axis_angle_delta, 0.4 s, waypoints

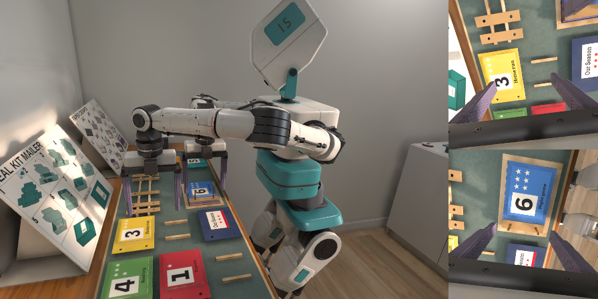R 385 97 73, 0 0 -100, -100 -3 0, 115. L 547 227 91, 0 0 -100, -100 -3 0, 117. Base. Camera 503 885 505, -21 -91 -35, -98 21 3

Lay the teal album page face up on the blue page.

right position: 0.0 -5.7 1.8; rotation: -0.86 0.40 -0.32 0.1; gripper: 9.6
base: 0.0 0.0 0.0
